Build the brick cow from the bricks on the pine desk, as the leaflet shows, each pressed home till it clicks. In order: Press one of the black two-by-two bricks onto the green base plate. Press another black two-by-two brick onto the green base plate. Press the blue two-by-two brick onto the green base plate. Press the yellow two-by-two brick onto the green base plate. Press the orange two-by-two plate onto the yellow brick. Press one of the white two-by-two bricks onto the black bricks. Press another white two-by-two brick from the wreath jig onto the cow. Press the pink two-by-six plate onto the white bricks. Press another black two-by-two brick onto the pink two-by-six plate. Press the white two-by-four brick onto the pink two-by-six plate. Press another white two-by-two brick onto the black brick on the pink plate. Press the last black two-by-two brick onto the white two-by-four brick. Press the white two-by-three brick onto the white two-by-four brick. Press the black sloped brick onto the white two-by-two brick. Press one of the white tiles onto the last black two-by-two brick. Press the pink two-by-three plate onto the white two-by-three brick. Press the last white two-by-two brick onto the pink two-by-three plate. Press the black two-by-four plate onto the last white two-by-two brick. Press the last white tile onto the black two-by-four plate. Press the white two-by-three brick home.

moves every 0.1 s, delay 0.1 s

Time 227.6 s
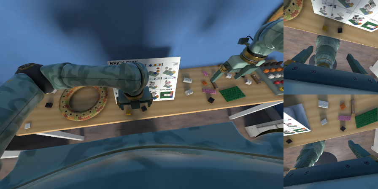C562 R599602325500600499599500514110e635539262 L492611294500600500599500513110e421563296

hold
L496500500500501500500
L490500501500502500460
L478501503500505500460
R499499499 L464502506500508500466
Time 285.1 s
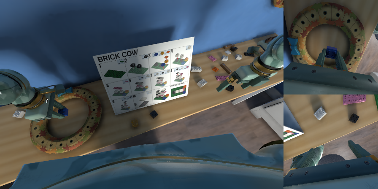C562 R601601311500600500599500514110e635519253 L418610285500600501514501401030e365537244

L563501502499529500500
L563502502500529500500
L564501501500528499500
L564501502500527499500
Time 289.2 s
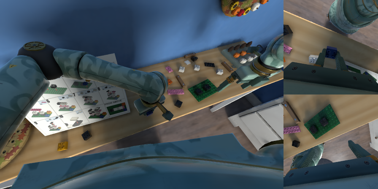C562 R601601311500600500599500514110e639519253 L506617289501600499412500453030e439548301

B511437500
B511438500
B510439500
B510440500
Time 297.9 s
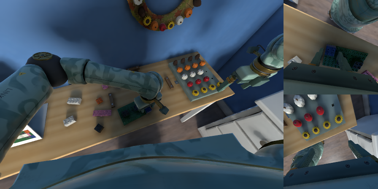C562 R601601311500600500599500514110e635519252 L504624296501600499414500450046e432552298

L455480501500475500500
L446481501500470500500
L442481501499468500500e444480484
L441481500499468501500e443481478
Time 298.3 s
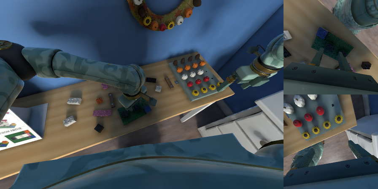C562 R601601311500600500599500514110e635519252 L484615297501600500439501421046e410543295

L440481500499468501500
L439481501499468501500
L438482501499468501500
L437482501500469501500
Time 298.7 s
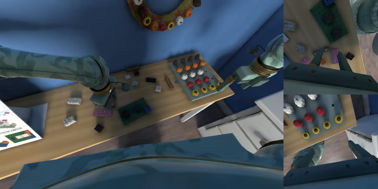C562 R601601311500600500599500514110e635519253 L458607297501600500482500402046e386534280

L438481500500470501500
L438481498499470500500
L437482496499470500500
L438484491500470501500
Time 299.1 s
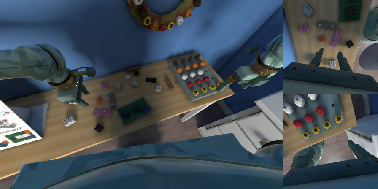C562 R601601311500600500599500514110e635519253 L432599297502600500527500404046e369530256

L439485484500469501500
L441486477499469501500
L443488472499469501500
L445490467499470501500
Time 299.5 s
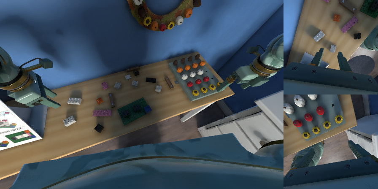C562 R601601311500600500599500514110e635519253 L406593289501600501566500425046e362532228

L446492464499471500500
L447496462499473500500
L446499462499476501500e514518443
L446502462499479501500e516519450
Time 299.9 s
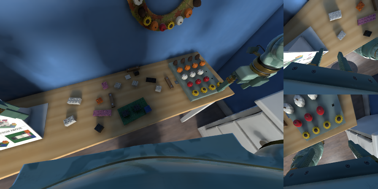C562 R601601311500600500599500514110e635519253 L384590273501600501591499458046e365539201

L446504463499482501500
L446506463499484501500
L446508463500485501500e515510472
L445510464500486501500e515514479
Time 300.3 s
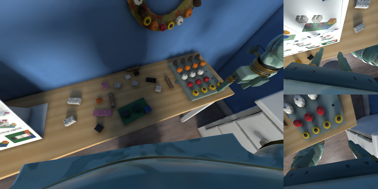C562 R601601311500600500599500514110e635519253 L361592258501600501599499484046e372544185

L445510464499488501500e511512486
L445511464499489501500e508511491
L446513464500489501500e504509497
L446516464499490501500e502510501
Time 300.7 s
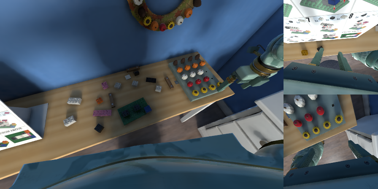C562 R601601311500600500599500514110e635519253 L338597242501600501600499502046e375549181

L447518465499490501500e499510506
L449521466500490501500e496510511
L452525468500491501500e493509516
L461528474499493502500e493506516
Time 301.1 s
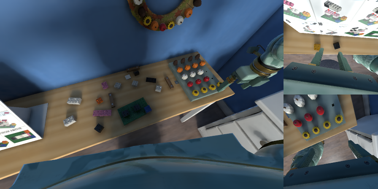C562 R601601311500600500599500514110e635519253 L317605228501600501599498517046e373553186

L471528480499495502500e494506515
L482525487499497502500e496507512
L490521493e498508509
L495516497e499505505
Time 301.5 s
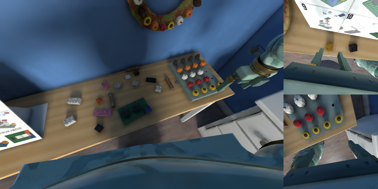C562 R601601311500600500599500514110e635519253 L307617221501600500597499523046e372556192

L498511499
hold
L500501499
hold
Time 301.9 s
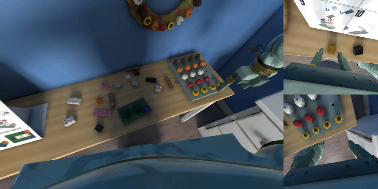C562 R601601311500600500599500514110e635519253 L306621220500600500597500523046e371557192

hold
hold
L502505498
L503512496
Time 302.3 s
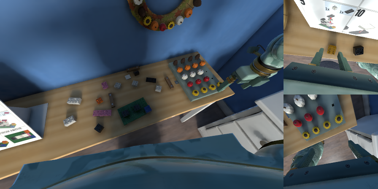C562 R601601311500600500599500514110e635519253 L306621220500600500597500523046e372557192

L503517495
L502519495
L501516497
L500511499
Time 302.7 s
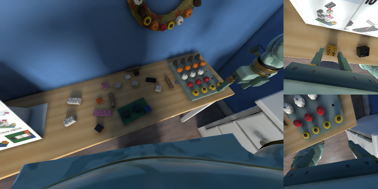C562 R601601311500600500599500514110e635519253 L307629218500600500597500523046e373560192

L500506500
L500502500
hold
hold
L500499500500499500460
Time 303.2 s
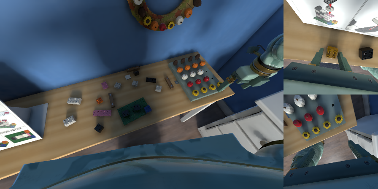C562 R601601311500600500599500514110e635519253 L307631218500600500597500523046e373560193

L500499500500500500460
L500500500500500500469
hold
hold
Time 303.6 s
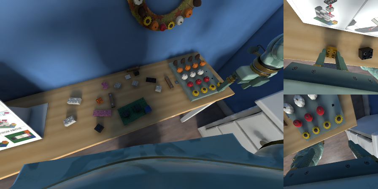C562 R601601311500600500599500514110e635519253 L307631218500600500597500523030e373560193

hold
L500493500
L502486501
L510478505e505496487
